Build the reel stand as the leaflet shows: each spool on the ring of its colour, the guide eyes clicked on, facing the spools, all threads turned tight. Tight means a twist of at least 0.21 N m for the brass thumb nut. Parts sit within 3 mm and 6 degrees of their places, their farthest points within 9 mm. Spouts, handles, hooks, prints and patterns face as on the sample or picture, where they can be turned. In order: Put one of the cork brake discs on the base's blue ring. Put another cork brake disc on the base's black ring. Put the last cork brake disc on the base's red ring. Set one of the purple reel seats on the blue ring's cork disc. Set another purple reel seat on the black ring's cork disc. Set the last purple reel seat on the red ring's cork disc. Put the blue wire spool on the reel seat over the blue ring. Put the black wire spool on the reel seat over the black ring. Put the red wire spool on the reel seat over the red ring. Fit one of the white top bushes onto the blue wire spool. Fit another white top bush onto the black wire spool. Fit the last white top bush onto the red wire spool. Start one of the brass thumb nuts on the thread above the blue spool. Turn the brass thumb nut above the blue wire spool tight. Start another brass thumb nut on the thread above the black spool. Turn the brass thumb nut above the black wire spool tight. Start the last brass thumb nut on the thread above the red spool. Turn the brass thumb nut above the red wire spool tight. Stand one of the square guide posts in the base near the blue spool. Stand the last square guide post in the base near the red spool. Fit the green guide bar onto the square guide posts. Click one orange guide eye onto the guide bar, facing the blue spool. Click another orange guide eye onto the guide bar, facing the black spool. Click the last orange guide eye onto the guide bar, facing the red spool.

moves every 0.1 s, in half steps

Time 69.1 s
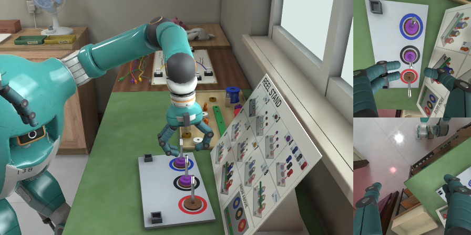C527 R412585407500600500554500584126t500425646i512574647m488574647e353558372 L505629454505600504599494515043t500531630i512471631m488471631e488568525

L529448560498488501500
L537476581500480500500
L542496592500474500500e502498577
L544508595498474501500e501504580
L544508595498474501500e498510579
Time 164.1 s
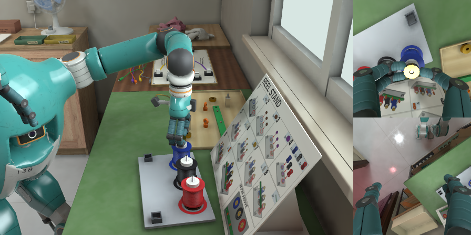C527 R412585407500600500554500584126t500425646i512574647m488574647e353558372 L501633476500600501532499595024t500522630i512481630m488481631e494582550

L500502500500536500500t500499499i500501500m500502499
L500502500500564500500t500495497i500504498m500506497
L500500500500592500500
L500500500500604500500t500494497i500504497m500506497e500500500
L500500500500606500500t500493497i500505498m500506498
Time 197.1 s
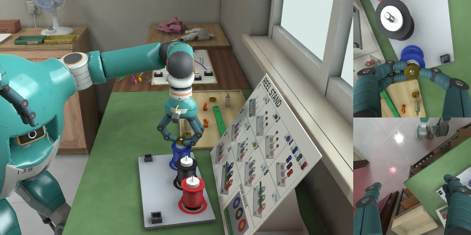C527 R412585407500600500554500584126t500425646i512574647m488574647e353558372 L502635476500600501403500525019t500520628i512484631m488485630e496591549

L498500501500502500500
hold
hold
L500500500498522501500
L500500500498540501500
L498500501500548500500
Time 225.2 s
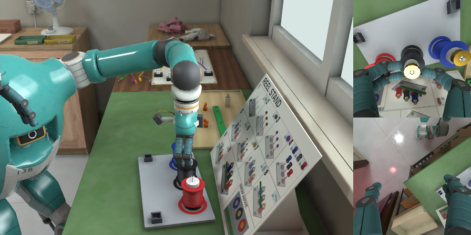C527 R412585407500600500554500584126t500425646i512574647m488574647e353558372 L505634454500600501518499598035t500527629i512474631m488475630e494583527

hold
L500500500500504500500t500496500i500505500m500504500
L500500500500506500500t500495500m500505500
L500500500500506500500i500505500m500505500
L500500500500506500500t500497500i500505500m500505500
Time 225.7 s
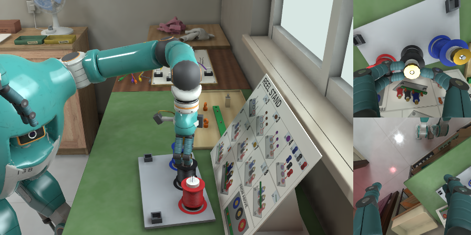C527 R412585407500600500554500584126t500425646i512574647m488574647e353558372 L505634454500600501522499598027t500523629i512479631m488479630e494583527

L500500500500506500500t500503500i500505500m500505500
L500500500500508500500t500503500i500505500m500505500
L500500500500518500500t500501500i500501500m500500499
L501500502500534500500t500495498i500503498m500502498
L501500502500566500500t500490496i500506496m500505497
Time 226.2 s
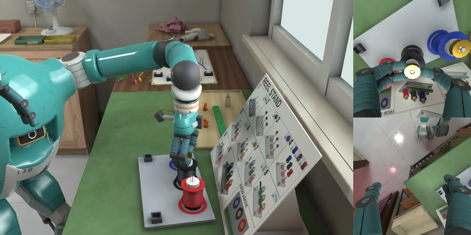C527 R412585407500600500554500584126t500425646i512574647m488574647e353558372 L505634454500600501543500590023t500523629i512482631m488482630e494584527

L501500502500592500500t500489495i500508495m500508496
L500500500500604500500i500508496e500500500
L500500500500606500500t500491496i500510496m500509497
L500500500500606500500t500492497i500509497m500508498
L500500500500606500500t500491496i500509496m500509497
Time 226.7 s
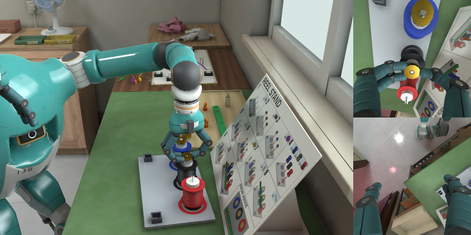C527 R412585407500600500554500584126t500425646i512574647m488574647e353558372 L505634454500600501599500515020t500521629i512483630m488484630e494585526

L500500500500606500500i500509496
L501500502500606500500t500492496i500508496m500507496
L501500502499608498500t500490496i500509496m500508496
L500500500499608498500
L501500502500606500500
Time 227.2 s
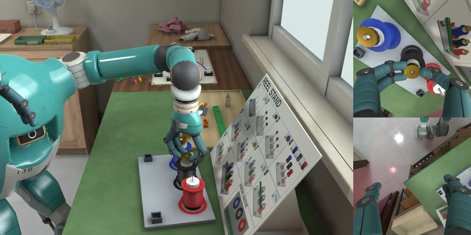C527 R412585407500600500554500584126t500425646i512574647m488574647e353558372 L505634454500600500565500424020t500521629i512483630m488484630e495587526

L501500502500606500500e500498500
L500500500500606500500
L500500500500606500500
L503500501500606500500
L502500499500606500500
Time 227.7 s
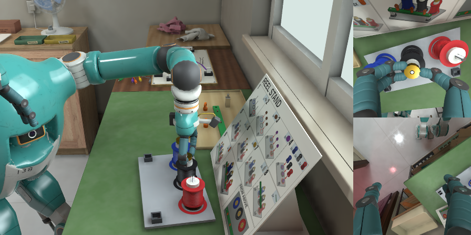C527 R412585407500600500554500584126t500425646i512574647m488574647e353558372 L505634454500600500472500404020t500521629i512483630m488484630e495588526

L500500500500606500500
L500500500500606500500
L502502499500608500500t500492496i500507497m500507497
L502500499500606500500t500491495i500508496m500508496
L500500500500606500500t500490495i500509496
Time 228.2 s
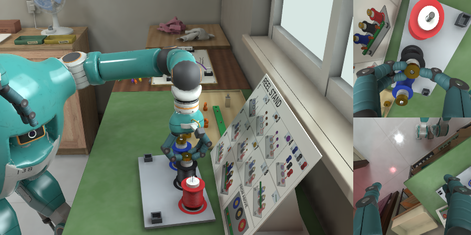C527 R412585407500600500554500584126t500425646i512574647m488574647e353558372 L505634454500600501404500472020t500521629i512483630m488484630e495590526

L500502500500606500500e500496500
L500500500500608500500
L500500500500608500500
L500500500500606500500
L500500500500606500500
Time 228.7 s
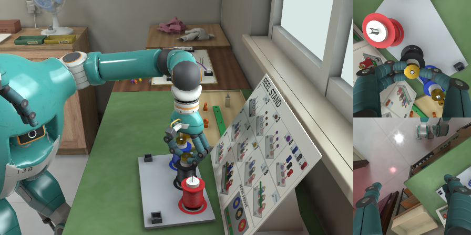C527 R412585407500600500554500584126t500425646i512574647m488574647e353558372 L505634454500600501419500558020t500521629i512483630m488484630e495591526

L500500500500606500500
L500500500500600500500
L500500500500562500500
L500500500500522500500t500493497i500506498m500506498
hold
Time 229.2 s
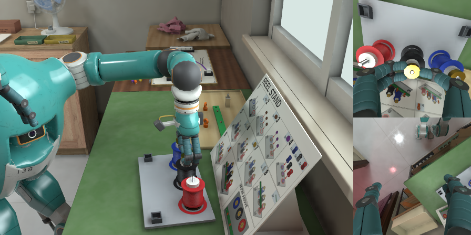C527 R412585407500600500554500584126t500425646i512574647m488574647e353558372 L505634454500600500474500596020t500521629i512483631m488483630e495592526

hold
hold
L500502500500496500500t500497499i500503499m500503499
L500500500500490500500t500500499i500501500m500501500
L500500500500470500500t500501500i500499500m500499500
L500502500500448500500t500502500i500497500m500497500
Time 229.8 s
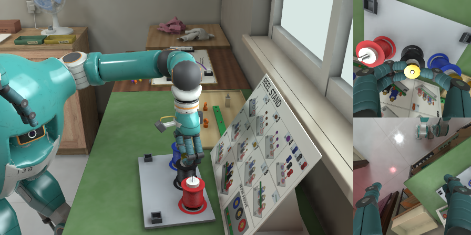C527 R412585407500600500554500584126t500425646i512574647m488574647e353558372 L505634454500600500458500591023t500523629i512482631m488482631e495592526

L500502500500424500500t500503500i500496500m500496500
L500502500500404500500t500506501i500492500m500492500
L500500500500396500500t500506501i500493499e499490503
L500498500500394500500t500502500i500495499m500496500
L500498500500396500500i500498500
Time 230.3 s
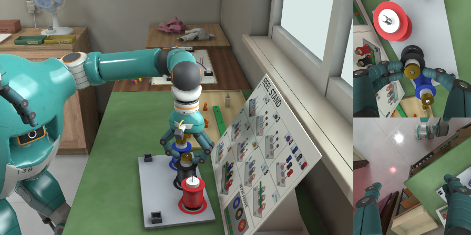C527 R412585407500600500554500584126t500425646i512574647m488574647e353558372 L505634454500600500403500522036t500528630i512474631m488475631e495590526

L500500500500396500500
L500500500500394500500t500499500
L500500500500394500500i500501500
L500500500500394500500
L500500500500394500500
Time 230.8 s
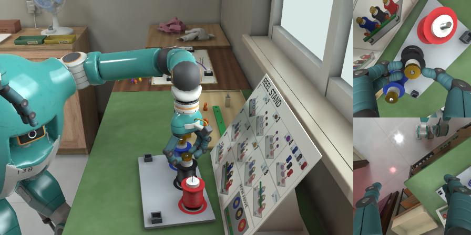C527 R412585407500600500554500584126t500425646i512574647m488574647e353558372 L505634454500600501428500431035t500527629i512474631m488475631e495590526

L500500500500394500500e499492503
L500500500500394500500
L500500500500394500500
L499500498500396500500
L500500500500394500500
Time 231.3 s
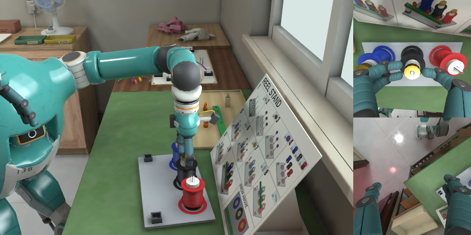C527 R412585407500600500554500584126t500425646i512574647m488574647e353558372 L505634454500600501519501402035t500527629i512475631m488475631e495589526

L500500500500394500500e498490504
L500500500500396500500
L500498500500396500500
L500500500500394500500
L500500500500394500500
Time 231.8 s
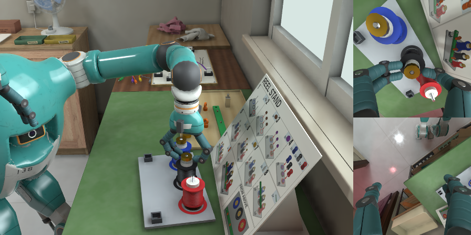C527 R412585407500600500554500584126t500425646i512574647m488574647e352558372 L505634454500600501589500454035t500527629i512475631m488475631e494587526

L500500500500396500500
L500500500500394500500
L500500500500394500500e497486499
L500500500500394500500
L500500500500394500500
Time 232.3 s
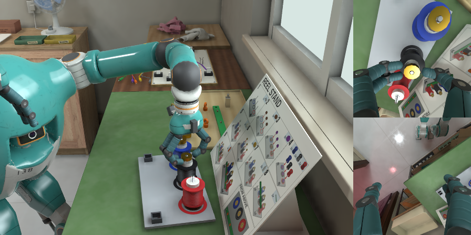C527 R412585407500600500554500584126t500425646i512574647m488574647e353558372 L505634454500600501582500558035t500527629i512475631m488475631e494585527

L500500500500396500500
L500500500500396500500
L500500500500402500500
L500500500500438500500
L500500500500478500500
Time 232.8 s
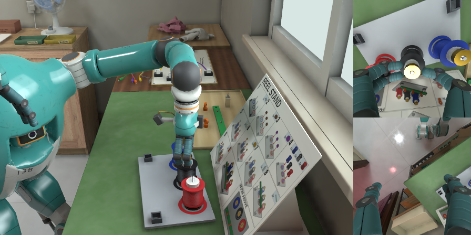C527 R412585407500600500554500584126t500425646i512574647m488574647e353558372 L505634454500600501519499598035t500527629i512475631m488475631e494583527

hold
hold
L500500500500502500500t500495500i500505500m500505500
L500500500500506500500
L500500500500506500500i500505500m500505500
L500500500500506500500t500497500i500505500m500505500
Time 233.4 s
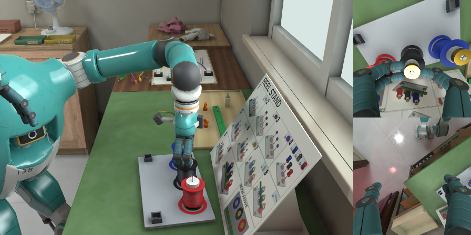C527 R412585407500600500554500584126t500425646i512574647m488574647e353558372 L505634454500600501521499598027t500523630i512479631m488479631e494583527

L500500500500506500500t500503500i500505500m500505500
L500500500500508500500t500503500i500505500m500505500
L500500500500518500500t500500499i500501500m500500499
L501500502500534500500t500495498i500503498m500503498
L501500502500564500500t500490496i500506496m500505497
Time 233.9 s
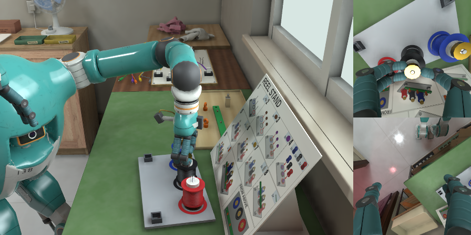C527 R412585407500600500554500584126t500425646i512574647m488574647e353558372 L505634454500600501537499593024t500523629i512482631m488483630e494584527

L500500500500592500500t500489495i500509495m500508496
L500500500500604500500
L500500500500606500500t500490496i500510496m500509497
L500498500500606500500e500500500
L500498500500606500500
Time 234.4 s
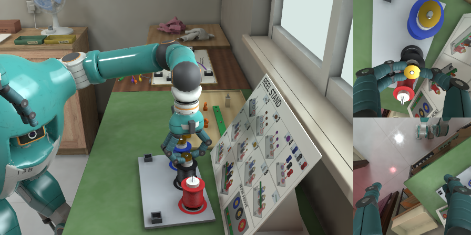C527 R412585407500600500554500584126t500425646i512574647m488574647e353558372 L505635454500600501597500525020t500521629i512483630m488484630e494586526

L500500500500608500500m500509496
L501500502500608500500
L501500502500606500500
L500500500500606500500
L500500500500606500500
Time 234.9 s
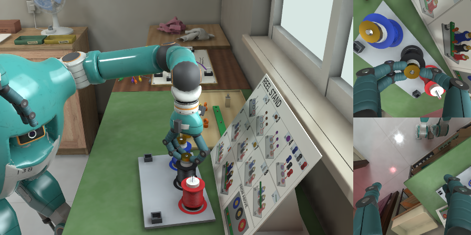C527 R412585407500600500554500584126t500425646i512574647m488574647e353558372 L505635454500600501573501432020t500521629i512483631m488484630e494588526

L501500502500606500500
L501500502500606500500e499500503
L500500500500608500500
L500500500500608500500
L502500499500606500500
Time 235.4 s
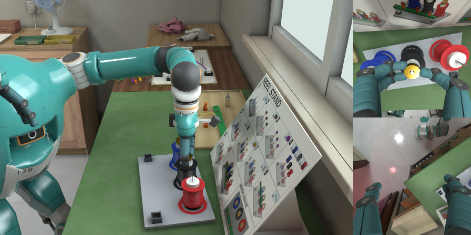C527 R412585407500600500554500584126t500425646i512574647m488574647e353558372 L505635454500600501482501402020t500521629i512483631m488484630e495589526

L502500499498606501500
L500500500498608501500
L500500500500606500500
L502500499500606500500e499498503
L502500499500606500500
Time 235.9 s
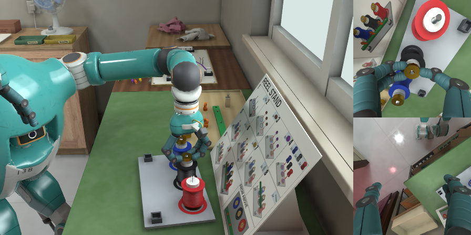C527 R412585407500600500554500584126t500425646i512574647m488574647e353558372 L505635454500600501407500463020t500521629i512483631m488484630e495590526

L500500500500606500500
L500500500500606500500
L500500500500606500500
L500500500500606500500
L500500500500608500500
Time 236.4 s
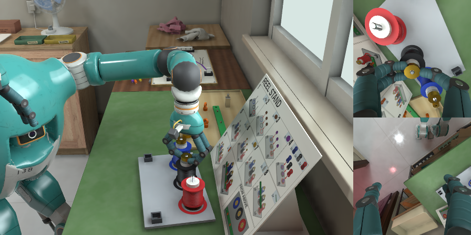C527 R412585407500600500554500584126t500425646i512574647m488574647e353558372 L505635454500600501418499558020t500521629i512483631m488484630e495591526

L500500500500606500500
L500500500500600500500
L500500500500562500500
L500500500500522500500
hold
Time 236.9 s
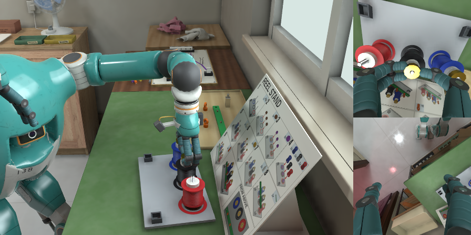C527 R412585407500600500554500584126t500425646i512574647m488574647e353558372 L505635454500600501473499596020t500521629i512483631m488484630e495592526

hold
hold
L500500500500496500500t500495498i500505499m500505498
L500500500500490500500t500500501i500501500m500501500
L500500500500472500500t500502500i500499500m500499500
L500500500500448500500t500503500i500497500m500497500e499492503
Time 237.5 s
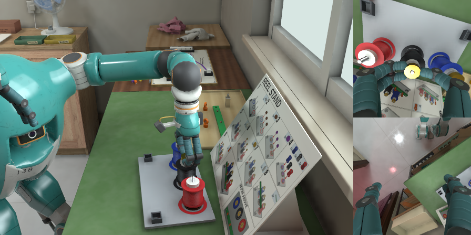C527 R412585407500600500554500584126t500425646i512574647m488574647e353558372 L505635454500600501463499593023t500523630i512482631m488483631e495592525

L500502500500422500500t500503499i500496499m500496499
L500500500500404500500t500506501i500492500m500492500
L500500500500396500500t500503500m500493500
L500500500500394500500i500496500
L500500500500396500500m500498500
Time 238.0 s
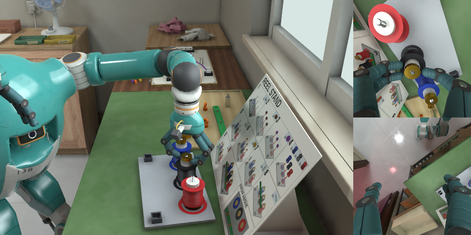C527 R412585407500600500554500584126t500425646i512574647m488574647e353558372 L505635454500600501405500532035t500527630i512475631m488475631e495591526

L500500500500396500500t500499500
L500500500500394500500
L500500500500394500500e499490503
L500500500500394500500
L500498500500394500500
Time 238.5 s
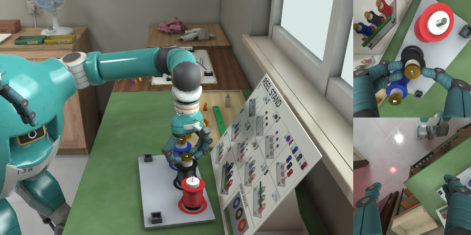C527 R412585407500600500554500584126t500425646i512574647m488574647e353558372 L505635454500600501416500446035t500527630i512475631m488475631e495590526

L500500500500394500500
L500500500499394498500
L500500500500396500500
L500500500500396500500
L500500500500394500500
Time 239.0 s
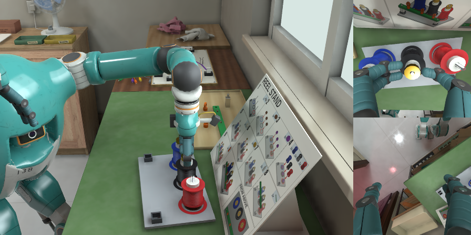C527 R412585407500600500554500584126t500425646i512574647m488574647e353558372 L505635454500600500509500400035t500527630i512475631m488475631e495589526

L500500500500394500500e498490501
L500500500500394500500
L500500500500396500500
L500502500500396500500
L500500500500394500500
